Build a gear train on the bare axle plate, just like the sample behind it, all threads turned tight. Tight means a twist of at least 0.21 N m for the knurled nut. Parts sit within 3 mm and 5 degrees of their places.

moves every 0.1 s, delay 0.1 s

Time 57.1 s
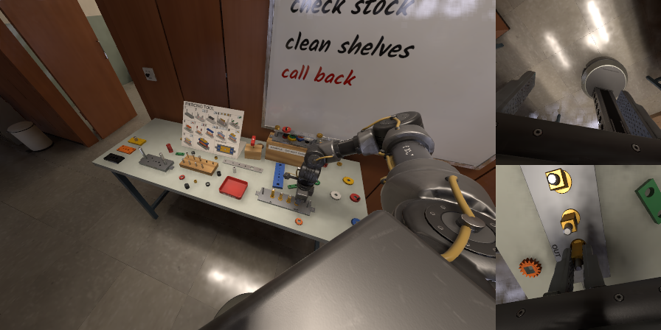C546 R560681355500600500533500594013e603569341 L356574264500600500588500548110e369493203 E472546

R502499499501500502500
hold
R501500499500499501500
R501501499500498501500
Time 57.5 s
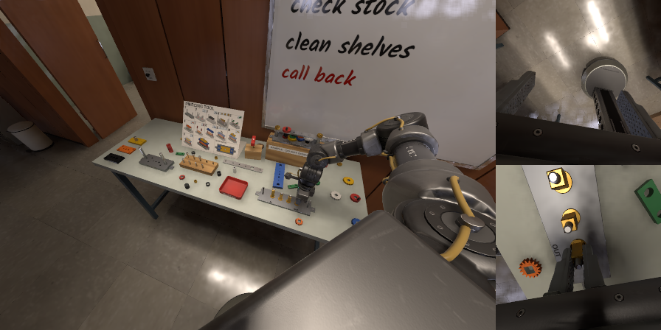C546 R560680355498600501533500594013e605569340 L356574264500600500588500548110e369493203 E472546

hold
R501502499
hold
R501502499500501500500
R501502499500502500500
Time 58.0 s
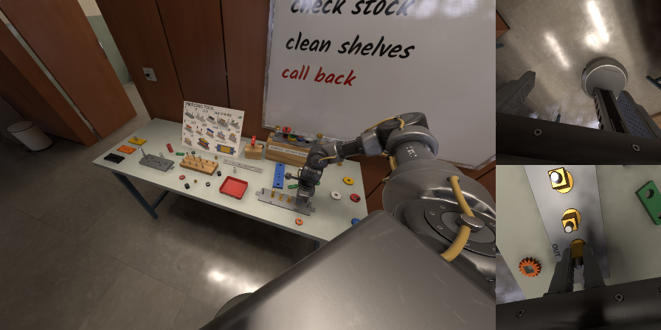C546 R560680355497600501531500595013e605569340 L356574264500600500588500548110e369493204 E472546

hold
R501502499500502501500
hold
R502502499500502501500
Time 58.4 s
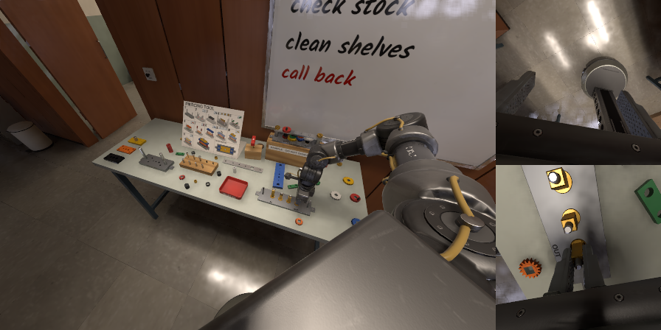C546 R560680355498600501534500594013e605569340 L356574264500600500588500548110e369493204 E472546

hold
hold
R501503499
hold
R501503499500499500500e497499502
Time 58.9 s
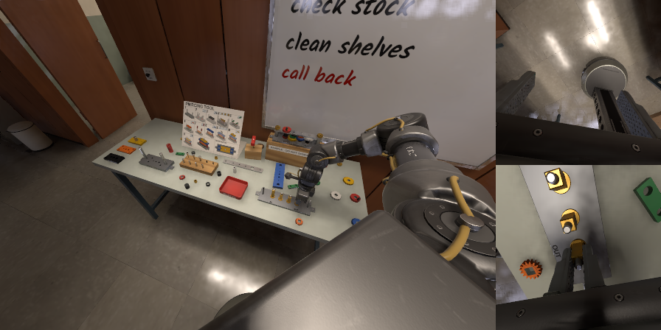C546 R560681355498600501535500594013e605569340 L356574264500600500588500548110e369493204 E472546

R501504499
R501505499500499501500
hold
hold
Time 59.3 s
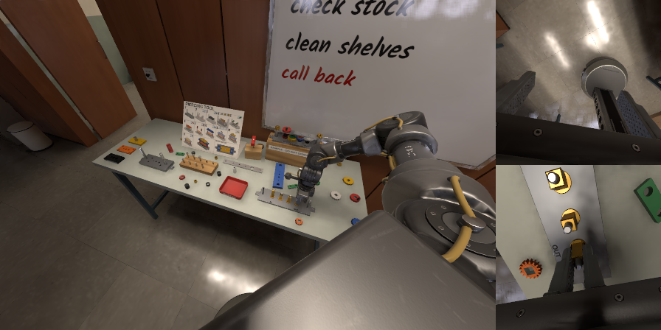C546 R560681356498600501534500594013e605569341 L356574265500600500588500548110e369493204 E472546

hold
R502502499
R502499499
hold
R501500499
R501500499500499500500
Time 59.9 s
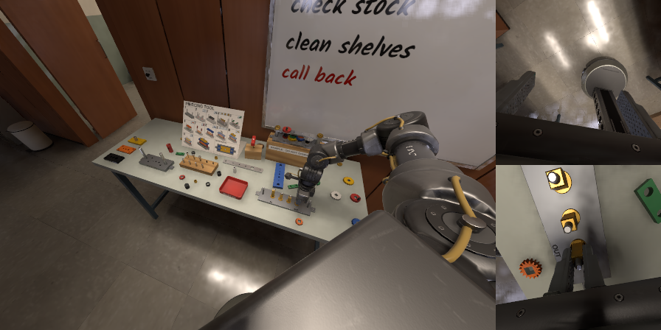C546 R560680355497600501534500594013e605568340 L356574264500600500588500548110e369493203 E472546

R501501499500498500500
hold
R501501499500501501500
hold
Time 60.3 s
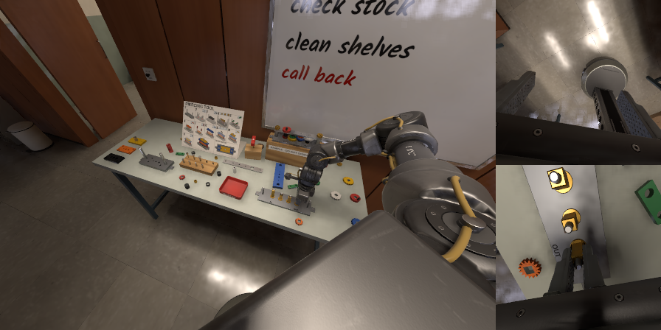C546 R560681355498600501532500595013e605568340 L356574264500600500588500548110e369493203 E472546

R501501499500502500500
hold
R501502499499502501500
R501502499499502501500
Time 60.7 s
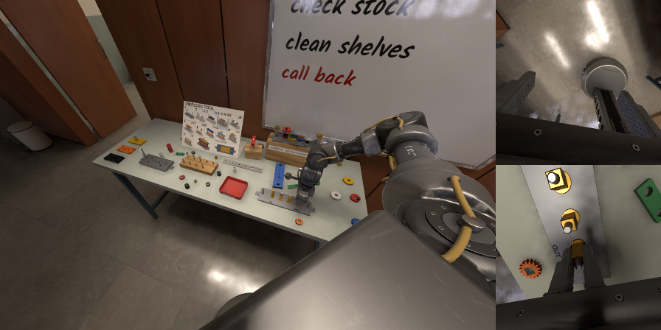C546 R560681355498600501534500594013e605569340 L356574264500600500588500548110e369493203 E472546

R501502499500502500500
hold
hold
hold
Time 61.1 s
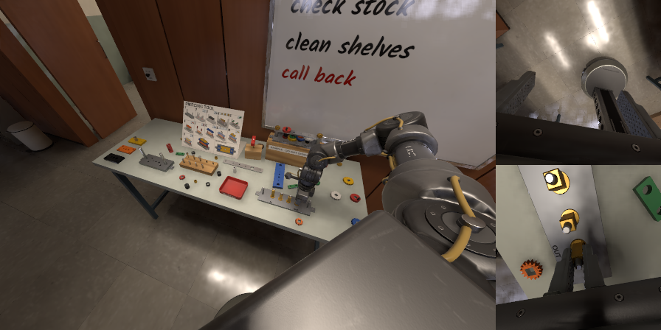C546 R560681355498600501536500593013e605569340 L356574264500600500588500548110e369493203 E472546

R501503499500499501500
R501504499
R501505499500498500500
hold
hold
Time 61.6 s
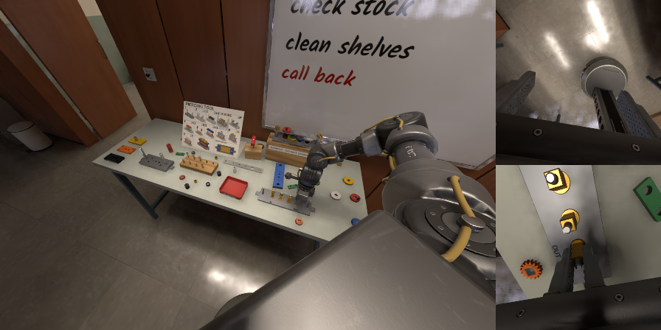C546 R560681356498600501535500594013e605569341 L356574265500600500588500548110e369493204 E472546

R502498499499500501500
R502490499
R501483499
R501479499
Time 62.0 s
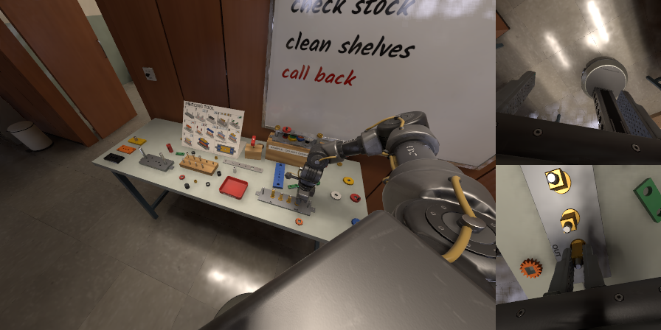C546 R560679355497600500534501594013e606568339 L356574264500600500588500548110e369493203 E472546

R501479499
R501480499
R501481499
R501481500
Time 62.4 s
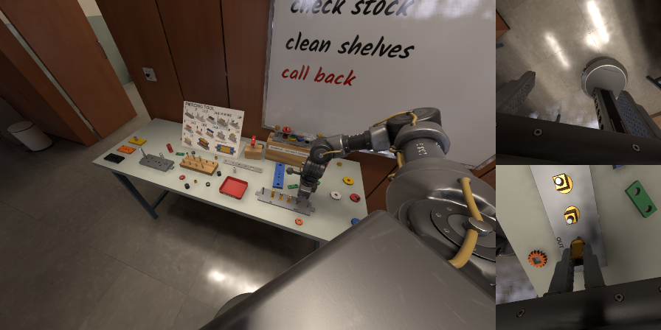C546 R560671355497600501534500594013e609564339 L356574264500600500588500548110e369493204 E472546

R501480500
R501480499
R505483497500500498500
R509487496499500497500
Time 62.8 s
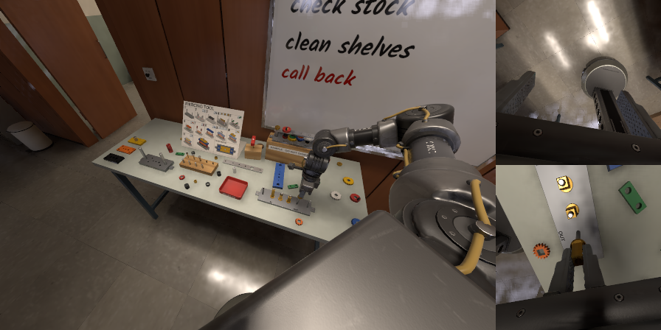C546 R561664355497600501534500594013e611561337 L356574264500600500588500548110e369493203 E472546

R508493498
hold
hold
hold
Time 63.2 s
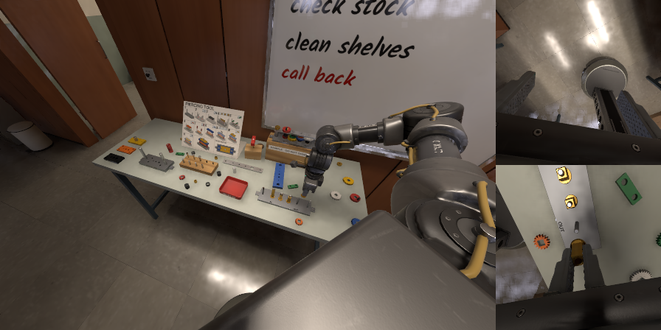C546 R563660354500600500535500594013e612559336 L356574264500600500588500548110e369493203 E472546

hold
hold
R493504502500499500500
R488509504500497500500
R489513504e484503511
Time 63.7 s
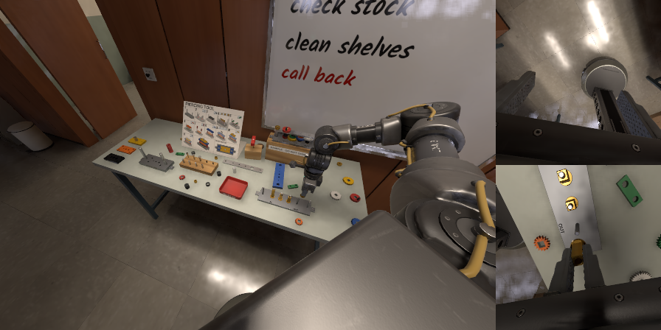C546 R561662355500600500533500594013e610560338 L356574264500600500588500548110e369493204 E472546

R496513502
R500511500
R501508499
R501505499
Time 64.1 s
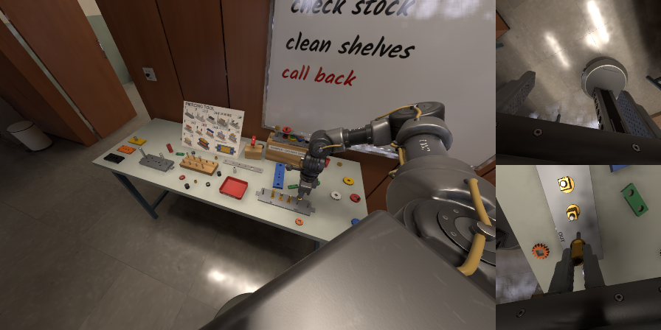C546 R560666355500600500532500595013e608561339 L356574264500600500588500548110e369493203 E472546

R500504500
R500503500
hold
hold
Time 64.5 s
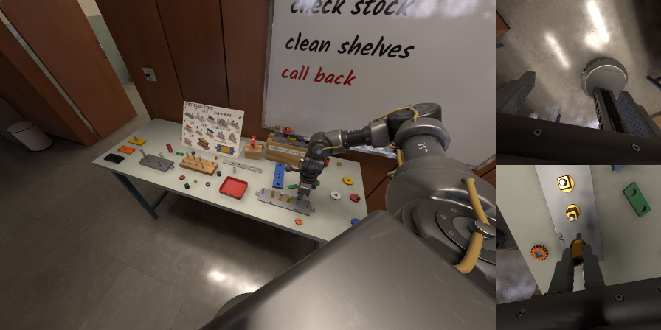C546 R560668355500600500532500595013e607562340 L356574264500600500588500548110e369493203 E472546

hold
hold
hold
R500507500
R499514500
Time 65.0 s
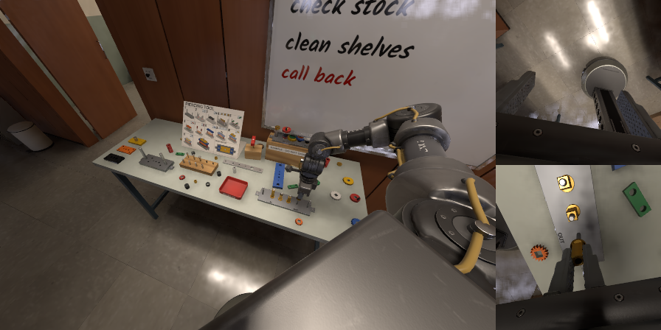C546 R560668355500600500532500595013e607562340 L356574264500600500588500548110e369493203 E472546

R499519500
R499519500
R500518500
R500517500
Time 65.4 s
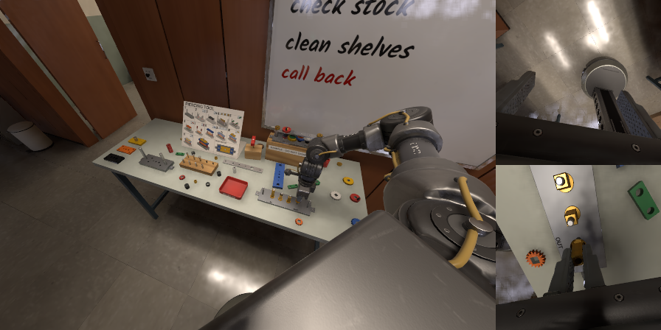C546 R560675355500600500532500595013e605566341 L356574264500600500588500548110e369493203 E472546

R500513500
R499509500
hold
hold
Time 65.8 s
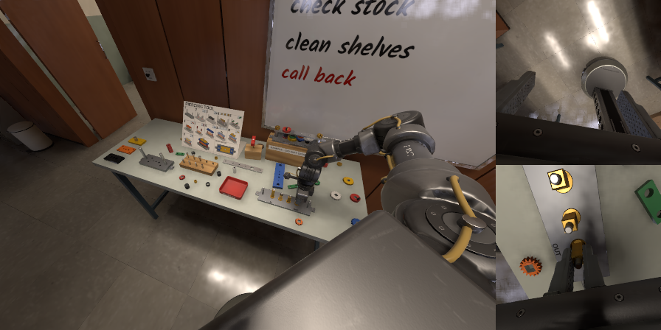C546 R560681355500600500532500595013e603569341 L356574264500600500588500548110e369493203 E472546

hold
hold
R500499500501500501500
R501499499501500502500
R501499499501500502500
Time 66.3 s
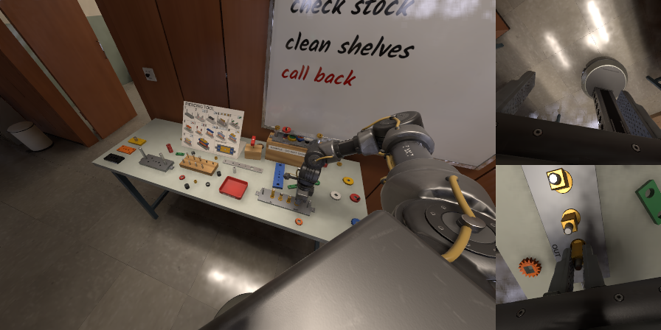C546 R560681355499600500532500595013e603569341 L356574264500600500588500548110e369493203 E472546

hold
R501500499500499501500
R501501499500498500500
hold
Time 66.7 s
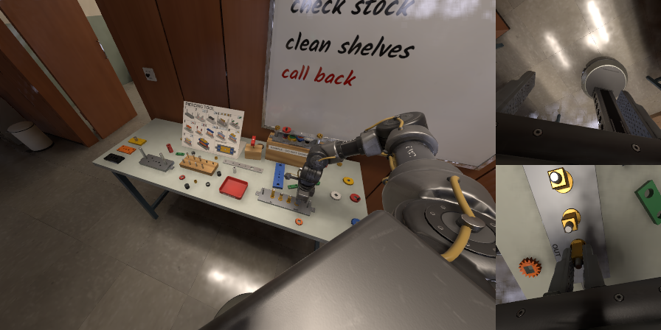C546 R560680355497600501532500595013e605569340 L356574264500600500588500548110e369493203 E472546

R501502499
hold
R501501500500501501500
R501501499500502501500
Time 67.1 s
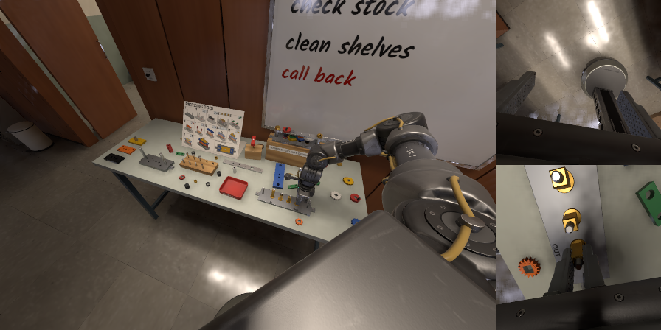C546 R560681355498600501530500595013e605569340 L356574264500600500588500548110e369493203 E472546

hold
R501502499500502500500
hold
R501502499500502501500
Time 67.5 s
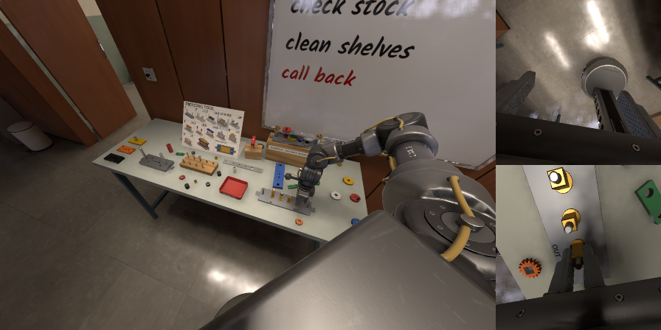C546 R560681355498600501533499595013e605569340 L356574264500600500588500548110e369493203 E472546

hold
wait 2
R501503499
R501503499499499500500
R501504499
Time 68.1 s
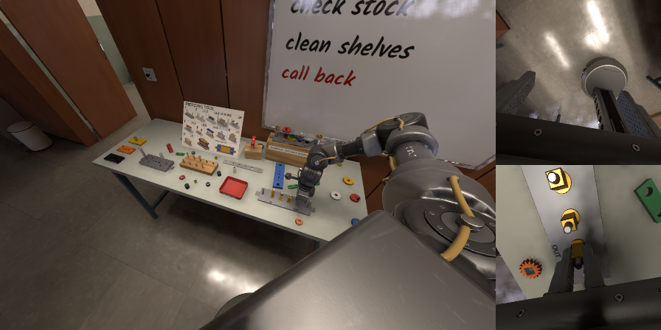C546 R560681355498600501534500594013e605569340 L356574264500600500588500548110e369493204 E472546

R501505499500498500500
R501505499500499501500
hold
hold
R501502499
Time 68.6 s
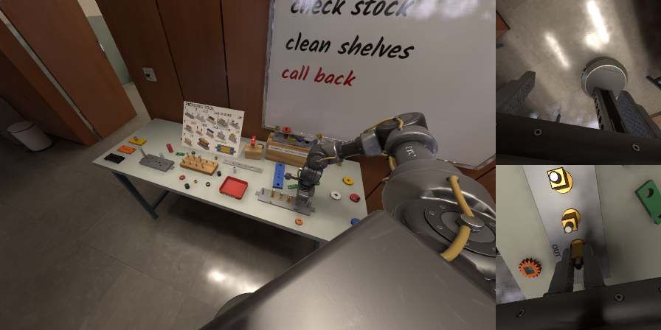C546 R560681356498600501532500595013e605569340 L356574265500600500588500548110e369493204 E472546

R501499499
hold
R501500499500499500500
R501500499500498500500
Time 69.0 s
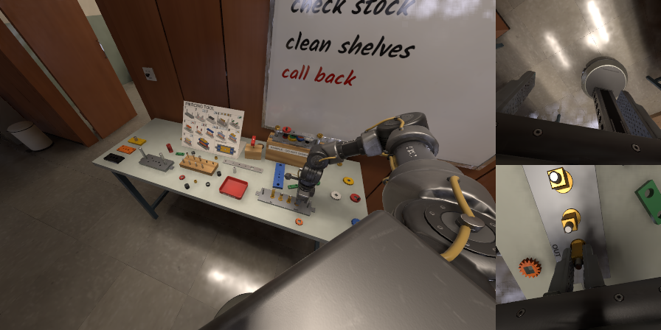C546 R560681355497600501532500595013e605569339 L356574264500600500588500548110e369493203 E472546

R501501499
hold
R501501499500501500500
hold
R501501499500502500500
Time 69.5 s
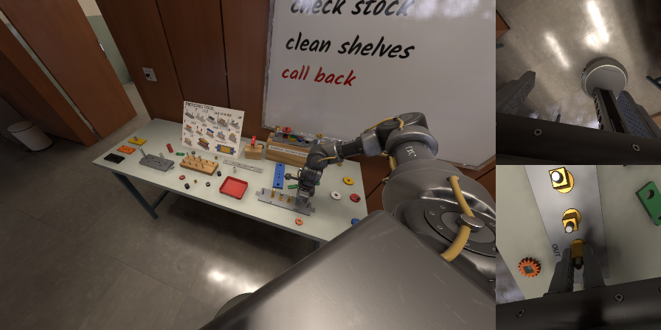C546 R560681355498600501531500595013e605569340 L356574264500600500588500548110e369493203 E472546

hold
R501502499499502501500
R501502499499502501500
R501502499500502500500
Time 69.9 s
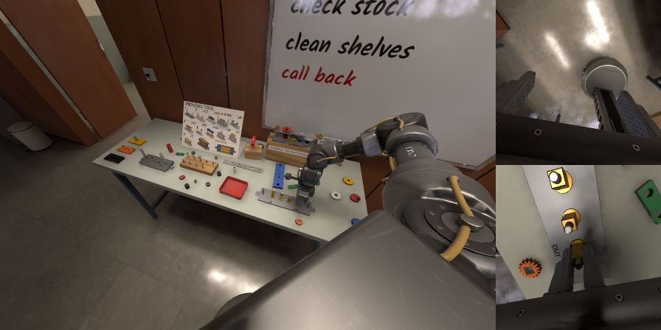C546 R560681355497600501533500594013e605569340 L356574264500600500588500548110e369493203 E472546

hold
hold
R501503499
R501503499499499501500
R501504499
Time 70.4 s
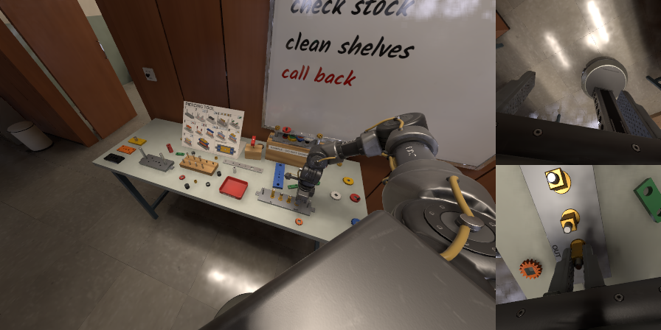C546 R560681355498600501534499594013e605569340 L356574264500600500588500548110e369493204 E472546

R501504499500498500500
R501505499500499500500
hold
hold
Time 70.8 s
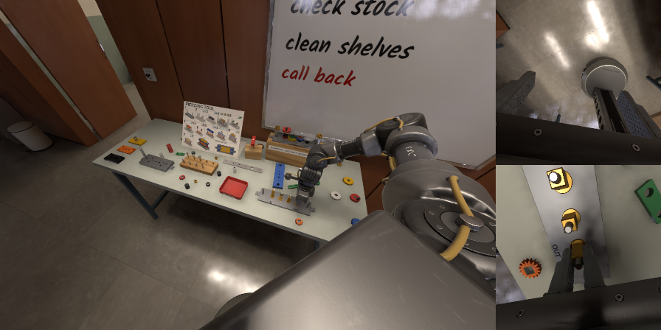C546 R560681356498600501533500595013e605569340 L356574264500600500588500548110e369493204 E472546

R501497499
R501490499
R501483499
R501480499
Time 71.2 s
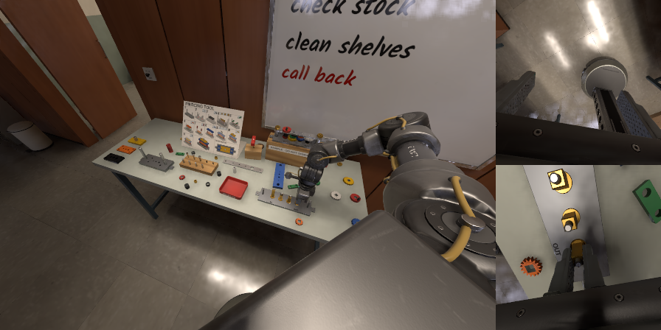C546 R560678355497600501533500594013e606568339 L356574264500600500588500548110e369493203 E472546

R501479499
R501480499
R501481500e505489498
R501481500e503488499
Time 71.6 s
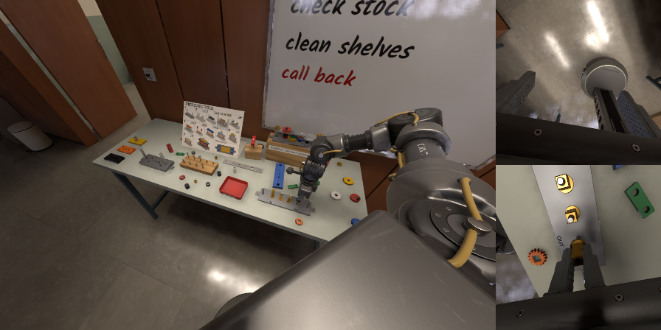C546 R560670355497600501533500594013e609565338 L356574264500600500588500548110e369493204 E472546

R501480499
R501480499
R505484498499500499500
R509488497499500497500
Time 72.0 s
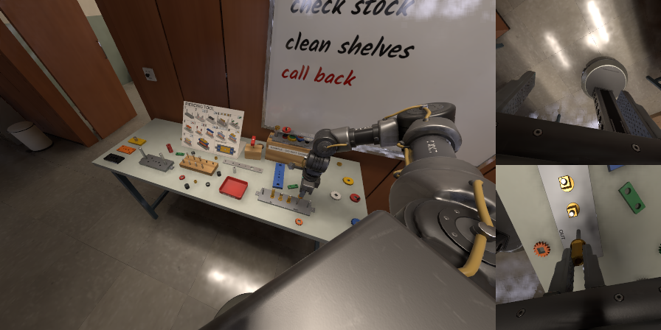C546 R561663355497600501533500594013e611560337 L356574264500600500588500548110e369493203 E472546

R508493498
hold
hold
hold
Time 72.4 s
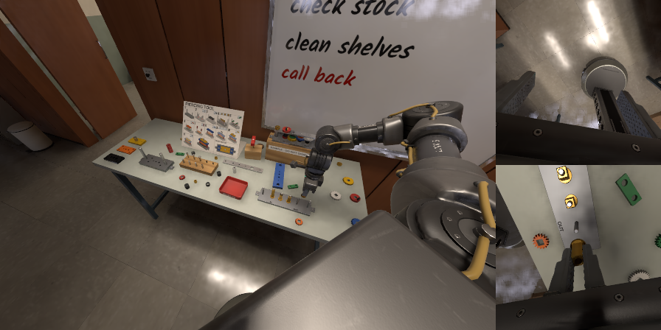C546 R563661354500600500533500594013e612559336 L356574264500600500588500548110e369493203 E472546

hold
R493504502
R487509504
R488513504
R495513502
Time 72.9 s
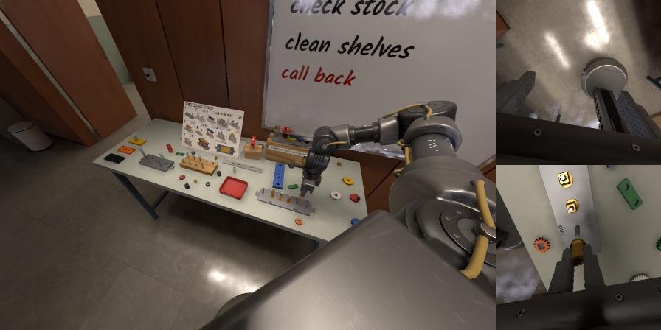C546 R561662355500600500533500594013e609560338 L356574264500600500588500548110e369493204 E472546

R499511500
R501508499
R501505500500500500500
R500504500
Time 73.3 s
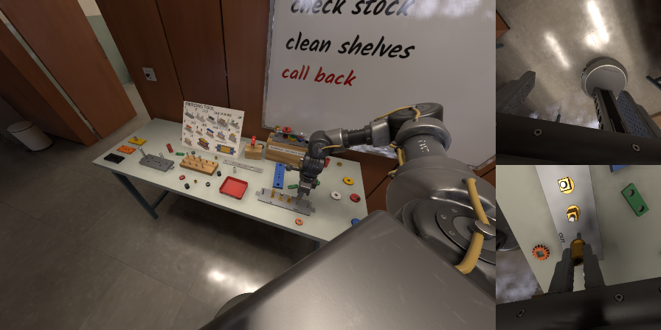C546 R560667355500600500533500594013e607562339 L356574264500600500588500548110e369493203 E472546

R500503500
hold
hold
hold
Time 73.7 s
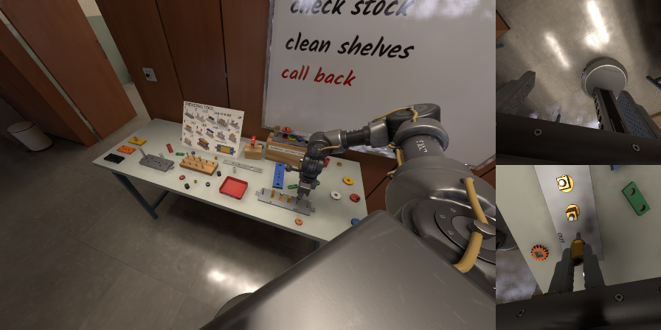C546 R560668356501600500533500594013e607563340 L356574264500600500588500548110e369493204 E472546

R499508500
R499516500
R499520500
R499519500
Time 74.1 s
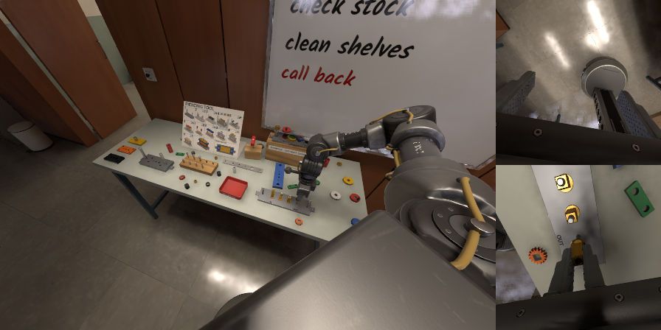C546 R560672355500600500533500594013e606564340 L356574264500600500588500548110e369493203 E472546

R499518500
R499517500
R499513501
R499509501
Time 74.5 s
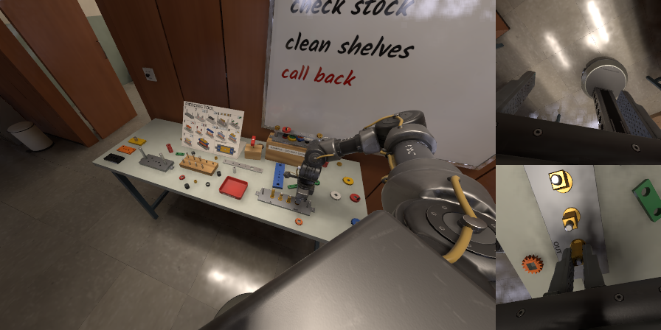C546 R560679355500600500533500594013e604568341 L356574264500600500588500548110e369493204 E472546

hold
R498501500
hold
hold
R500499499500500501500
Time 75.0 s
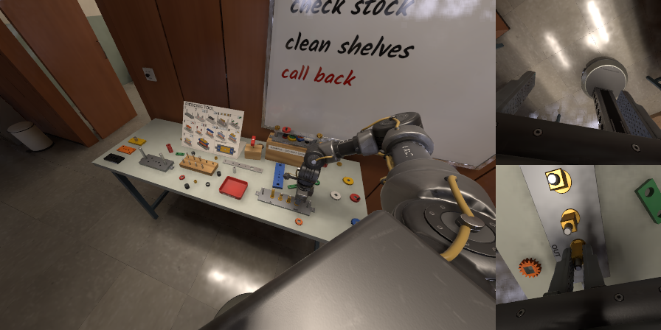C546 R560681355500600500533500594013e603569341 L356574264500600500588500548110e369493203 E472546

R501499499501500502500
R501499499501500503500
R501500499501499502500
hold
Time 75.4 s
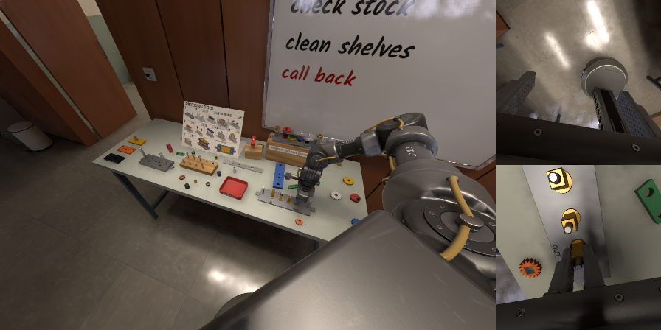C546 R560681355497600501533500594013e605569340 L356574264500600500588500548110e369493203 E472546

R501501499500499500500
R501501499500499500500
hold
hold
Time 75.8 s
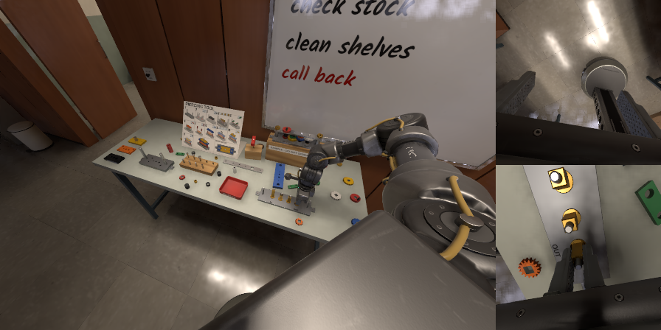C546 R560681355498600501531500595013e605569340 L356574264500600500588500548110e369493203 E472546

R501502499500501501500
hold
R501502499499502500500
hold
R501502499500502501500
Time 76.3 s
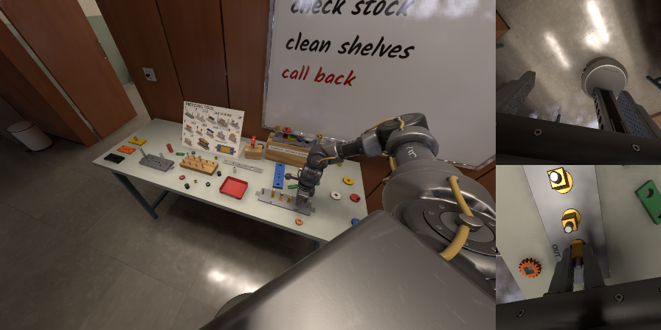C546 R560681355498600501532500595013e605569340 L356574264500600500588500548110e369493204 E472546

R501502499500502501500
hold
R501503499
hold
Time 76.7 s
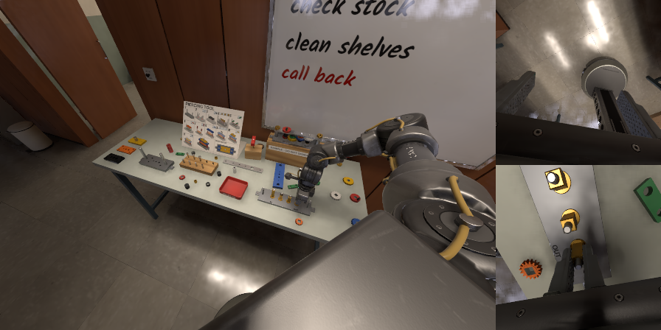C546 R560681355497600501535500594013e605569340 L356574264500600500588500548110e369493204 E472546

hold
R501503499500499500500
R501504499
R501505499
R501505499499499501500
hold
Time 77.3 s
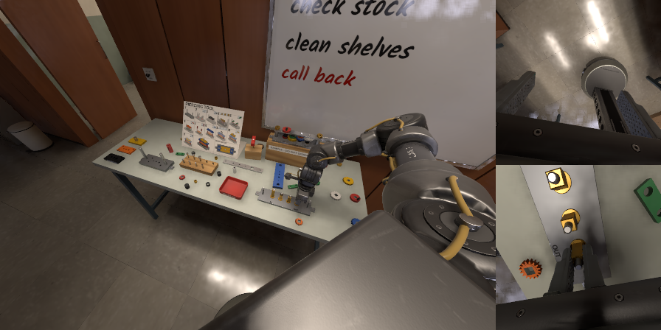C546 R560681356498600501534499594013e605570340 L356574264500600500588500548110e369493204 E472546

hold
R501502499e499498501
R501500499
R501499499500499500500
